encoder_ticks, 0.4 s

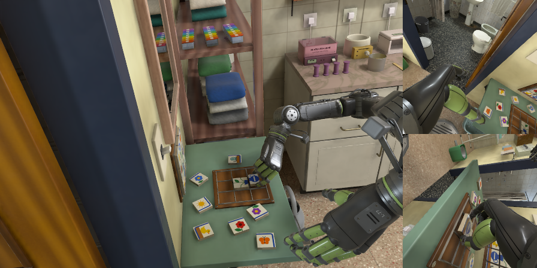R joints -36 61 35 121 99 -54 -96, 381 -369 30, 65 -6 -76, 9 100 0, 28, tips 15 16 124, 15 74 125, 6 45 63, -10 43 56, -22 42 51. L joints 108 39 -71 135 76 -93 155, 389 38 285, 29 -69 -66, -77 -58 27, 96, tips 15 12 123, 21 -106 124, 4 -106 125, -13 -107 122, -28 -104 102. Torso joints 396. Base. Camera 574 415 738, -3 -84 -54, -99 12 -12
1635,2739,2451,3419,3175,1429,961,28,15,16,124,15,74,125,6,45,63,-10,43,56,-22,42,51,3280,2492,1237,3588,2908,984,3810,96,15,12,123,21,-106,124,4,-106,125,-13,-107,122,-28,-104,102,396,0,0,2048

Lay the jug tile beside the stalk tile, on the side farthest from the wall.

1637,2732,2433,3414,3169,1439,948,13,16,27,123,16,64,124,6,45,63,-10,43,56,-22,42,51,3280,2492,1237,3588,2908,984,3810,96,15,12,123,21,-106,124,4,-106,125,-13,-107,122,-28,-104,102,396,0,0,2048
